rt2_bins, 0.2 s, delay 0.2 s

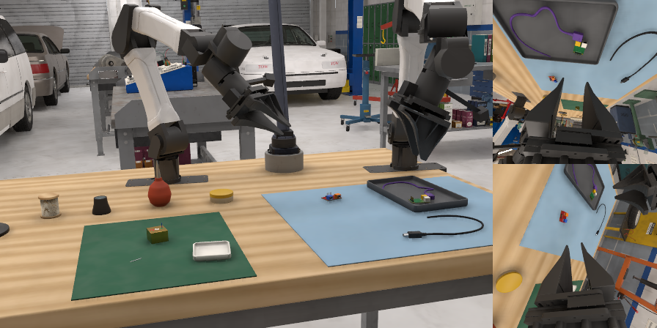R 250 -41 151, 40 61 -69, 37 58 73, 22. L 361 216 107, -2 -43 -90, 100 0 -2, 38. Camera 1370 -214 341, -97 8 -23, 9 100 -3

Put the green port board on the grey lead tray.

1 128 128 128 128 128 128 180 128 128 128 128 128 128 126
